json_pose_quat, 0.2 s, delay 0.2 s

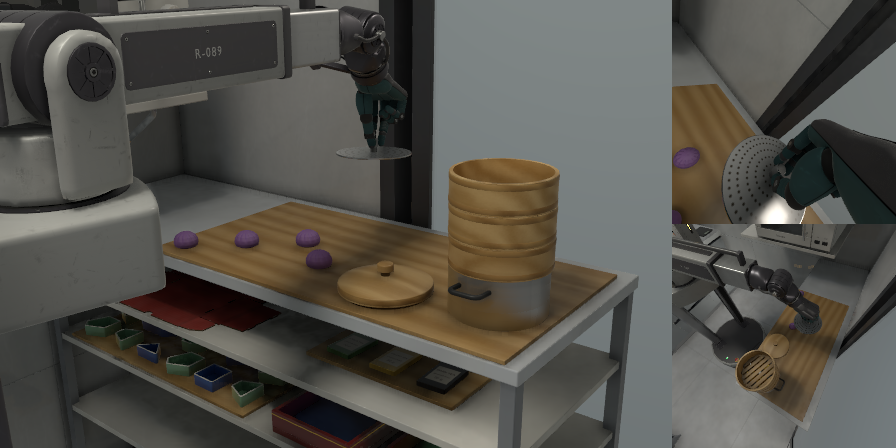R 701 245 231, 0 1 -100, 87 49 0, 7, tips 15 37 121, 24 62 123, 6 58 123, -8 28 65, -17 31 57. Base. Camera -195 -826 523, 57 76 -31, 79 -61 -2
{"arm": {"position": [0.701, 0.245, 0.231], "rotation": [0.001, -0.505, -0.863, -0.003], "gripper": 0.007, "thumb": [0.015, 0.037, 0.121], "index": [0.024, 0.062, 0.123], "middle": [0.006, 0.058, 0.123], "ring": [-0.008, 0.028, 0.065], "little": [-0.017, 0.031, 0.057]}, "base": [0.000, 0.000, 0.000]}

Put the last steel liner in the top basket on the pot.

{"arm": {"position": [0.695, 0.149, 0.265], "rotation": [-0.001, -0.521, -0.854, 0.002], "gripper": 0.000, "thumb": [0.016, 0.046, 0.118], "index": [0.023, 0.056, 0.121], "middle": [0.006, 0.053, 0.121], "ring": [-0.008, 0.028, 0.063], "little": [-0.016, 0.031, 0.058]}}
